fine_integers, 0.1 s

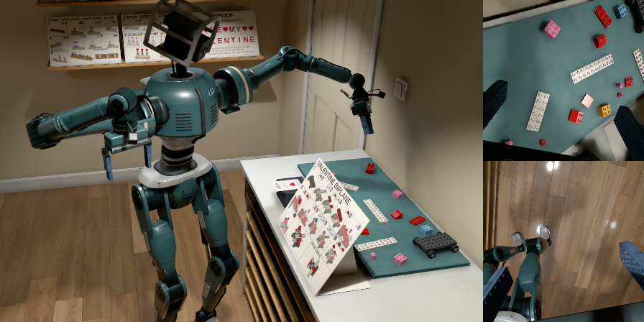R 330 -380 417, 0 0 -100, -2 -100 0, 110. L 360 679 258, 52 -12 -84, 41 -83 38, 110. Base. Camera 1556 -974 1136, -69 56 -46, 63 78 1
33043,-38029,41689,-31393,270,-31,11000,36031,67894,25798,26763,7540,7070,11000,0,0,0

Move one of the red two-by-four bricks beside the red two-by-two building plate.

33051,-38036,41671,-31402,272,-25,11000,34562,70484,21189,27074,8112,7536,11000,5,6,-2
